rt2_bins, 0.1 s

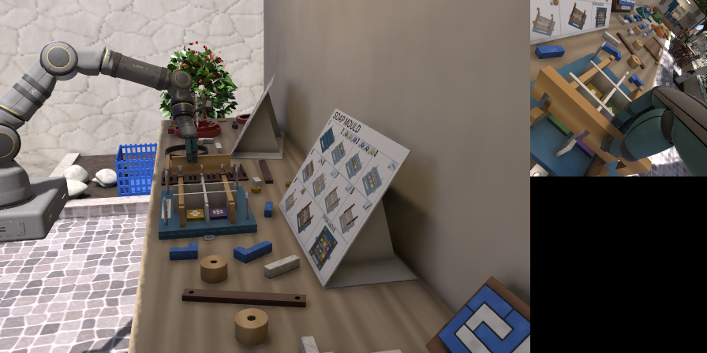R 552 5 123, 5 -1 -100, 2 -100 1, 8, tips 13 29 105, 18 49 106, 3 49 105. Base. Camera 531 -1267 490, 16 93 -32, 98 -17 0

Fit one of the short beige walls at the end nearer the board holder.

0 128 128 126 127 128 128 255 128 128 128 128 128 128 128 128 128 128 128 128
